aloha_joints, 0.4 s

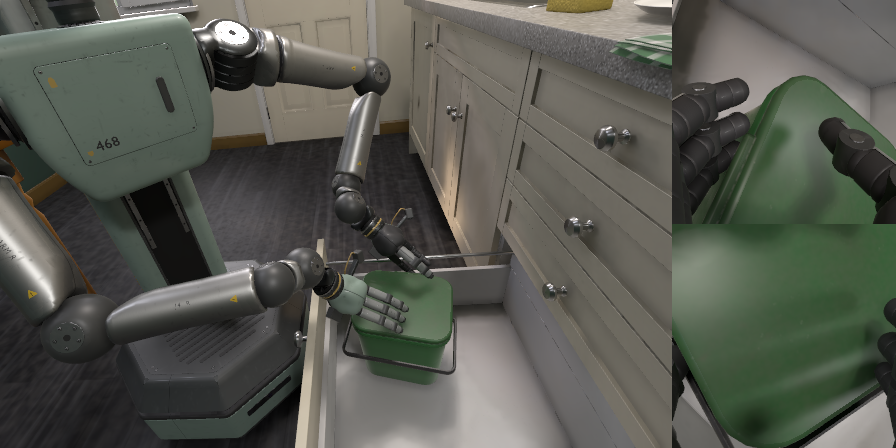R joints 35 2 -68 80 -40 -44 102, 447 232 202, 23 53 -81, 93 14 35, 120, tips 0 -70 145, 23 68 146, 0 68 147, -23 69 147. L joints 53 69 -123 116 47 -58 -145, 463 396 222, 74 27 -62, 65 -53 54, 44, tips 0 32 145, 23 -30 147, 0 -30 147, -23 -34 147. Torso joints 382. Camera 803 -139 810, -63 52 -57, 69 72 -10
[0.918, 1.196, -2.139, 2.018, 0.812, -1.004, -2.536, 0.35, 0.000, 0.032, 0.145, 0.023, -0.030, 0.147, 0.000, -0.030, 0.147, -0.023, -0.034, 0.147, 0.604, 0.027, -1.195, 1.394, -0.701, -0.774, 1.782, 0.95, 0.000, -0.070, 0.145, 0.023, 0.068, 0.146, 0.000, 0.068, 0.147, -0.023, 0.069, 0.147, 0.382]

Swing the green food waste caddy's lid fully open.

[0.934, 1.227, -2.127, 2.059, 0.792, -1.011, -2.543, 0.35, 0.000, 0.031, 0.145, 0.023, -0.029, 0.147, 0.000, -0.030, 0.147, -0.023, -0.023, 0.145, 0.600, 0.041, -1.253, 1.387, -0.598, -0.768, 1.725, 0.94, 0.000, -0.068, 0.146, 0.023, 0.068, 0.146, 0.000, 0.068, 0.147, -0.023, 0.064, 0.148, 0.381]
